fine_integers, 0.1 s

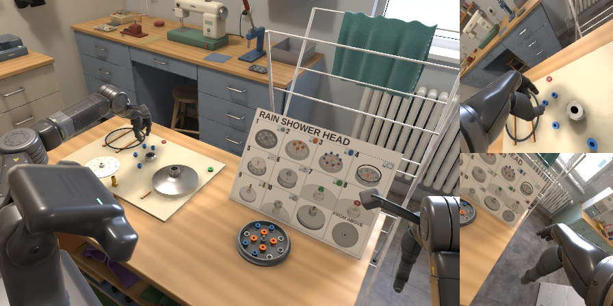R 557 -275 255, 0 0 -100, 97 24 0, 96, tips 15 -12 123, 21 106 124, 4 106 125, -13 107 122, -28 104 102. L 558 639 67, 0 -1 -100, -92 -40 0, 15, tips 15 -26 124, 15 -69 125, 7 -44 75, -10 -40 66, -21 -39 59. Base. Camera 61 -323 748, 57 58 -58, 73 -68 3
55685,-27481,25517,-19413,-24690,33,9600,1495,-1204,12306,2111,10564,12424,395,10632,12533,-1254,10667,12163,-2815,10435,10223,55837,63921,6745,26186,-17220,37,1527,1489,-2602,12406,1533,-6882,12535,662,-4375,7472,-994,-4029,6619,-2114,-3928,5923,0,0,0

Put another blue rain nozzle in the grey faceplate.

55678,-27505,25519,-19411,-24687,25,9600,1492,-1200,12307,2112,10562,12425,393,10631,12533,-1256,10666,12164,-2816,10434,10224,55874,64305,5056,26470,-16915,22,1567,1485,-2612,12407,1517,-6896,12532,659,-4372,7479,-1002,-3961,6559,-2085,-3917,5923,-10,-7,-2
